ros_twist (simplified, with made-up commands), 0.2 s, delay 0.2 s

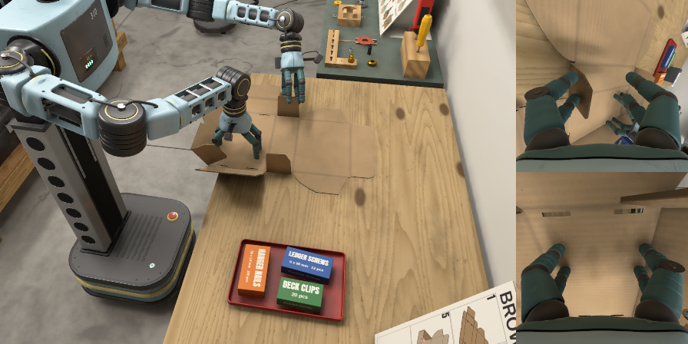R 498 -44 865, 0 0 -100, -100 -1 0, 99, tips 19 -58 131, 19 58 131, -19 58 131, -19 -58 131. L 632 122 929, 17 -62 -76, 21 -73 65, 63, tips 19 40 131, 19 -40 131, -19 -42 131, -19 40 131. Base. Camera 735 -869 1675, -15 67 -73, 98 19 -2

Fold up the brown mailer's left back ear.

right_twist: {linear: {x: 0.000, y: 0.000, z: 0.000}, angular: {x: 0.00, y: 0.00, z: 0.00}}
right_gripper: {position: 0.085}
right_thumb: {thumb_x: 0.000, thumb_y: 0.000, thumb_z: 0.000}
right_index: {index_x: 0.000, index_y: 0.000, index_z: 0.000}
right_middle: {middle_x: 0.000, middle_y: 0.000, middle_z: 0.000}
right_ring: {ring_x: 0.000, ring_y: 0.000, ring_z: 0.000}
left_twist: {linear: {x: 0.003, y: -0.092, z: -0.071}, angular: {x: 0.22, y: 0.06, z: -0.01}}
left_gripper: {position: 0.064}
left_thumb: {thumb_x: 0.000, thumb_y: 0.000, thumb_z: 0.000}
left_index: {index_x: 0.000, index_y: 0.000, index_z: 0.000}
left_middle: {middle_x: 0.000, middle_y: 0.000, middle_z: 0.000}
left_ring: {ring_x: 0.000, ring_y: 0.000, ring_z: 0.000}
cmd_vel: {linear: {x: 0.000, y: 0.000}, angular: {z: 0.00}}
